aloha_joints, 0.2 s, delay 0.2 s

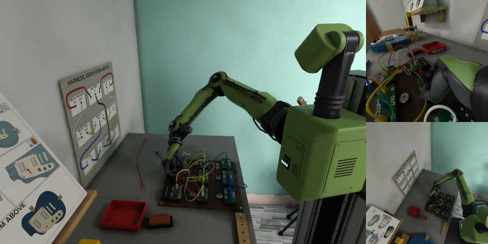R joints -43 108 98 43 113, 400 -312 828, -28 56 -78, 87 49 3, 8, tips 18 31 105, 18 64 108, 6 43 74, -10 40 66. Torso joints 563. Base. Camera 546 499 1412, -19 -91 -38, -98 21 -2
[-0.745, 1.884, 1.714, 0.744, 1.968, 0.08, 0.018, 0.031, 0.105, 0.018, 0.064, 0.108, 0.006, 0.043, 0.074, -0.010, 0.040, 0.066, 0.563, 0.000, 0.000, 0.000]

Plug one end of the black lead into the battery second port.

[-0.756, 1.920, 1.708, 0.769, 1.934, 0.09, 0.014, 0.029, 0.107, 0.018, 0.064, 0.108, 0.006, 0.043, 0.074, -0.010, 0.040, 0.066, 0.563, 0.000, 0.000, -0.001]
